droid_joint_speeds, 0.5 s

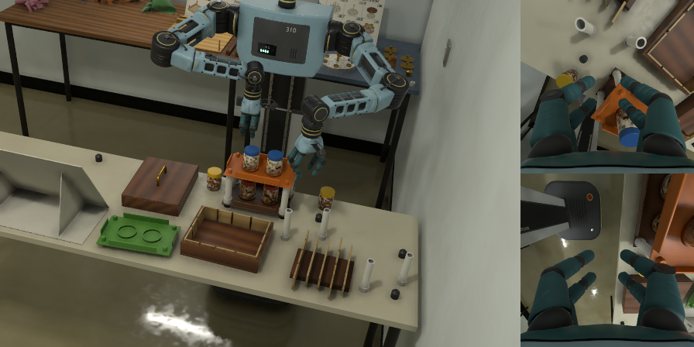R joints 81 29 -104 132 72 -82 103, 273 -50 191, 0 0 -100, 100 2 0, 33, tips 19 -25 131, 19 25 131, -19 24 131, -19 -25 131. L joints 70 43 -76 96 -104 91 -5, 495 185 217, 0 0 -100, 56 -83 0, 34, tips 18 25 132, 19 -24 132, -19 -25 132, -19 25 131. Torso joints 801. Base. Camera 2051 293 1247, -82 -13 -56, -22 97 9

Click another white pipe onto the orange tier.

[0.00, 0.00, 0.01, 0.00, 0.01, 0.00, 0.00, 0.70, 0.000, 0.000, 0.000, 0.000, 0.000, 0.000, 0.000, 0.000, 0.000, 0.000, 0.000, 0.000, -0.14, 0.08, -0.01, -0.38, -0.05, -0.23, -0.89, 0.70, 0.000, 0.000, 0.000, 0.000, 0.000, 0.000, 0.000, 0.000, 0.000, 0.000, 0.000, 0.000, -0.002, 0.000, 0.000, 0.000]
